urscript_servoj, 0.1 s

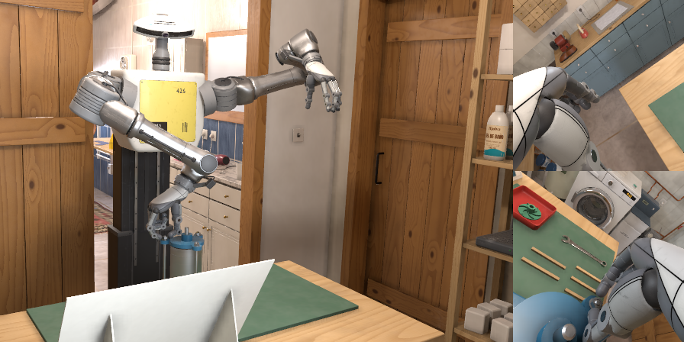R joints 82 41 -99 95 -103 98 -14, 525 -195 184, 0 0 -100, -5 -100 0, 8, tips 17 34 122, 18 68 124, 6 47 79, -11 43 71. L joints 68 98 -40 137 85 -78 62, 521 341 553, 0 0 -100, -100 0 0, 104, tips 9 10 133, 25 -112 135, 7 -113 135, -11 -113 131. Torso joints 939. Base. Camera 1878 -829 626, -81 56 -16, 56 83 4
servoj([1.4246, 0.7073, -1.7308, 1.6616, -1.7938, 1.7058, -0.2405]) # right
rq_move(236) # right
set_thumb([0.017, 0.034, 0.122]) # right
set_index([0.018, 0.068, 0.124]) # right
set_middle([0.006, 0.047, 0.079]) # right
set_ring([-0.011, 0.043, 0.071]) # right
servoj([1.1837, 1.7018, -0.7002, 2.3875, 1.4873, -1.3697, 1.0829]) # left
rq_move(0) # left
set_thumb([0.009, 0.010, 0.133]) # left
set_index([0.025, -0.112, 0.135]) # left
set_middle([0.007, -0.113, 0.135]) # left
set_ring([-0.011, -0.113, 0.131]) # left
set_torso([0.939])
set_base([0.000, 0.000, 0.0000])

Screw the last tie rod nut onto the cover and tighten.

servoj([1.4817, 0.7506, -1.8074, 1.8510, -2.0201, 1.5919, -0.4925]) # right
set_middle([0.007, 0.047, 0.079]) # right
servoj([1.1873, 1.6989, -0.6992, 2.3877, 1.4879, -1.3743, 1.0851]) # left
set_base([0.000, 0.000, -0.0001])
